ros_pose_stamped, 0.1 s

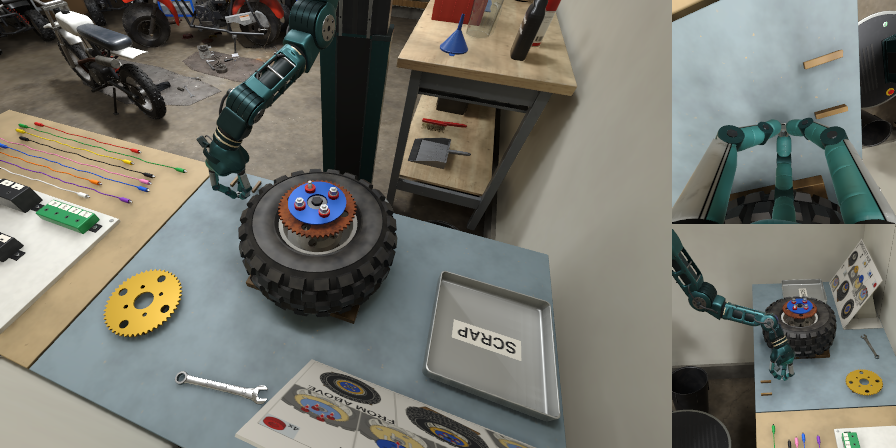R 492 -196 41, -1 1 -100, -57 82 1, 8, tips 0 -13 152, 10 6 152, -11 6 152. Base. Camera 1006 174 615, -63 -13 -77, -22 98 1
pose: {position: {x: 0.4921, y: -0.1964, z: 0.0414}, orientation: {x: 0.298, y: -0.955, z: -0.003, w: 0.002}}
gripper: {position: 0.0083}
thumb: {thumb_x: 0.0000, thumb_y: -0.0130, thumb_z: 0.1519}
index: {index_x: 0.0104, index_y: 0.0060, index_z: 0.1521}
middle: {middle_x: -0.0107, middle_y: 0.0062, middle_z: 0.1520}
base: {forward: 0.0000, left: 0.0000, turn_left: 0.000}

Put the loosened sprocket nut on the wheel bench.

pose: {position: {x: 0.4929, y: -0.1956, z: 0.0250}, orientation: {x: 0.298, y: -0.954, z: -0.001, w: -0.001}}
gripper: {position: 0.0000}
thumb: {thumb_x: 0.0000, thumb_y: -0.0058, thumb_z: 0.1483}
index: {index_x: 0.0015, index_y: -0.0009, index_z: 0.1468}
middle: {middle_x: -0.0027, middle_y: -0.0008, middle_z: 0.1470}
base: {forward: 0.0001, left: 0.0000, turn_left: 0.000}
